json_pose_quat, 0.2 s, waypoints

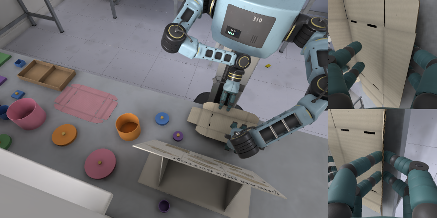R 342 79 37, 56 14 -82, -79 -21 -58, 0, tips 19 -5 130, 19 7 131, -19 6 130, -19 -6 130. L 462 176 39, -56 -13 -82, 80 19 -57, 60, tips 18 38 131, 19 -38 131, -19 -38 131, -19 38 131. Base. Camera 930 138 781, -46 -32 -82, -56 83 -1
{"right": {"position": [0.342, 0.079, 0.037], "rotation": [0.238, -0.755, 0.581, -0.188], "gripper": 0.000, "thumb": [0.019, -0.005, 0.130], "index": [0.019, 0.007, 0.131], "middle": [-0.019, 0.006, 0.130], "ring": [-0.019, -0.006, 0.130]}, "left": {"position": [0.462, 0.176, 0.039], "rotation": [0.187, -0.592, -0.748, 0.237], "gripper": 0.060, "thumb": [0.018, 0.038, 0.131], "index": [0.019, -0.038, 0.131], "middle": [-0.019, -0.038, 0.131], "ring": [-0.019, 0.038, 0.131]}, "base": [0.000, 0.000, 0.000]}

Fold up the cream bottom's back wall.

{"right": {"position": [0.345, 0.081, 0.036], "rotation": [0.199, -0.766, 0.590, -0.158], "thumb": [0.019, 0.010, 0.122], "index": [0.019, -0.016, 0.116], "middle": [-0.019, -0.015, 0.118], "ring": [-0.019, 0.014, 0.119]}, "left": {"thumb": [0.018, 0.037, 0.131], "index": [0.019, -0.039, 0.131]}}
